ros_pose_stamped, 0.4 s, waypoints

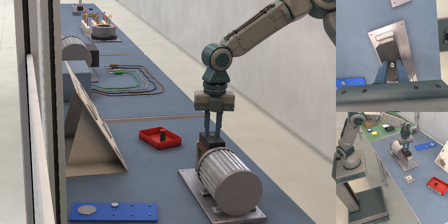R 555 -90 1012, 0 0 -100, -100 4 0, 20. Base. Camera 809 1425 1570, -8 -95 -31, -100 7 3
pose: {position: {x: 0.5550, y: -0.0901, z: 1.0123}, orientation: {x: -0.694, y: 0.720, z: 0.000, w: 0.003}}
gripper: {position: 0.0197}
base: {forward: 0.0000, left: 0.0000, turn_left: 0.000}

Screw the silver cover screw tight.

pose: {position: {x: 0.5545, y: -0.0900, z: 1.0113}, orientation: {x: -0.945, y: 0.326, z: 0.001, w: 0.002}}
base: {forward: 0.0000, left: 0.0000, turn_left: -0.001}
